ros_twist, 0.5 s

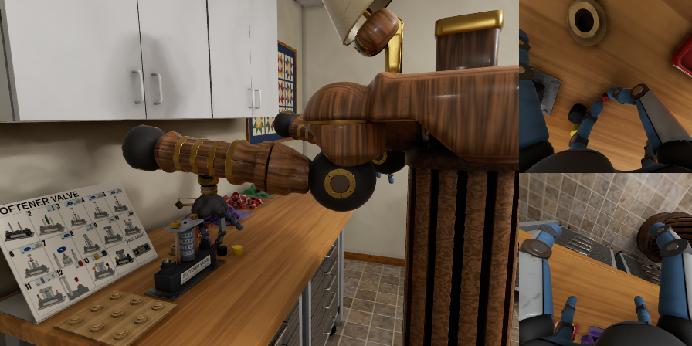R 248 -723 1132, 0 0 -100, 25 97 0, 195, tips 0 -110 179, 109 0 179, 0 109 179, -109 0 179. L 655 -72 974, 0 0 -100, 98 -20 0, 20, tips 0 19 178, 146 0 157, 0 -20 179, -146 0 158. Base. Camera -104 876 1411, 50 -85 -15, -87 -50 -3

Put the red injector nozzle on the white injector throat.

right_twist: {linear: {x: 0.000, y: 0.000, z: 0.000}, angular: {x: 0.00, y: 0.00, z: 0.00}}
right_gripper: {position: 0.195}
right_thumb: {thumb_x: 0.000, thumb_y: 0.000, thumb_z: 0.000}
right_index: {index_x: 0.000, index_y: 0.000, index_z: 0.000}
right_middle: {middle_x: 0.000, middle_y: 0.000, middle_z: 0.000}
right_ring: {ring_x: 0.000, ring_y: 0.000, ring_z: 0.000}
left_twist: {linear: {x: 0.000, y: 0.000, z: -0.003}, angular: {x: 0.00, y: 0.00, z: 0.00}}
left_gripper: {position: 0.000}
left_thumb: {thumb_x: 0.000, thumb_y: -0.014, thumb_z: -0.004}
left_index: {index_x: -0.003, index_y: 0.000, index_z: 0.006}
left_middle: {middle_x: 0.000, middle_y: 0.019, middle_z: -0.007}
left_ring: {ring_x: 0.004, ring_y: 0.000, ring_z: 0.003}
cmd_vel: {linear: {x: 0.000, y: 0.000}, angular: {z: 0.000}}
